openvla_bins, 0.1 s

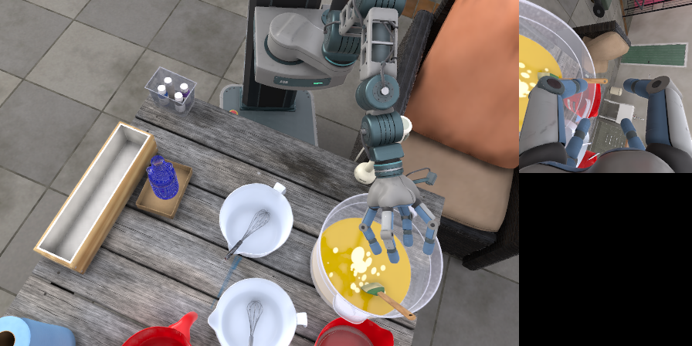R 308 161 903, 18 98 7, -56 16 -82, 88, tips 0 -53 157, 54 0 157, 0 54 157, -54 0 157. Camera 1909, 8 -42 -91

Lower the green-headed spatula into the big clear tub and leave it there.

128 127 127 128 128 128 141 128 128 128 128 128 128 128 128 128 128 128 128
